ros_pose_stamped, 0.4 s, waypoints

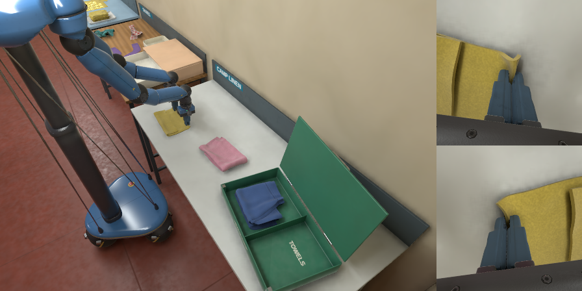R 505 -96 21, -7 0 -100, -99 8 7, 5. L 515 79 21, -7 1 -100, 100 -7 -7, 5. Base. Camera -36 -1313 1111, 38 60 -70, 83 -56 -4
right_pose: {position: {x: 0.5047, y: -0.0963, z: 0.0213}, orientation: {x: 0.676, y: -0.736, z: -0.025, w: 0.025}}
right_gripper: {position: 0.0052}
left_pose: {position: {x: 0.5151, y: 0.0790, z: 0.0213}, orientation: {x: -0.730, y: -0.683, z: 0.023, w: 0.027}}
left_gripper: {position: 0.0047}
base: {forward: 0.0000, left: 0.0000, turn_left: 0.000}

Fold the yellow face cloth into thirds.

right_pose: {position: {x: 0.5046, y: -0.0968, z: 0.0246}, orientation: {x: 0.675, y: -0.737, z: -0.025, w: 0.028}}
right_gripper: {position: 0.0068}
left_pose: {position: {x: 0.5145, y: 0.0794, z: 0.0241}, orientation: {x: -0.729, y: -0.684, z: 0.027, w: 0.028}}
left_gripper: {position: 0.0000}
base: {forward: -0.0003, left: 0.0001, turn_left: 0.000}
